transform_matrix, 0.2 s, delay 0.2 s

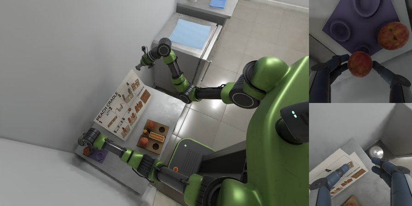R 648 -280 298, 41 -13 -90, -53 -84 -12, 51, tips 0 -35 145, 12 34 146, -12 33 146. L 778 253 69, 21 -19 -96, 68 73 0, 49, tips 0 33 145, 12 -33 146, -12 -33 146. Base. Camera 275 226 1036, 23 -37 -90, -89 -46 -4
right matrix: 0.741 -0.533 0.409 0.648 -0.530 -0.838 -0.132 -0.280 0.412 -0.119 -0.903 0.298; gripper: 0.051; thumb: 0.000 -0.035 0.145; index: 0.012 0.034 0.146; middle: -0.012 0.033 0.146
left matrix: -0.697 0.685 0.212 0.778 0.657 0.729 -0.193 0.253 -0.287 0.004 -0.958 0.069; gripper: 0.049; thumb: 0.000 0.033 0.145; index: 0.012 -0.033 0.146; middle: -0.012 -0.033 0.146
base: 0.000 0.000 0.000

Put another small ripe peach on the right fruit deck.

right matrix: 0.741 -0.533 0.409 0.648 -0.530 -0.837 -0.131 -0.280 0.412 -0.120 -0.903 0.298; gripper: 0.052
left matrix: -0.588 0.809 0.023 0.680 0.807 0.588 -0.055 0.226 -0.059 -0.014 -0.998 0.110; gripper: 0.035; thumb: 0.000 0.026 0.144; index: 0.012 -0.027 0.145; middle: -0.012 -0.026 0.145
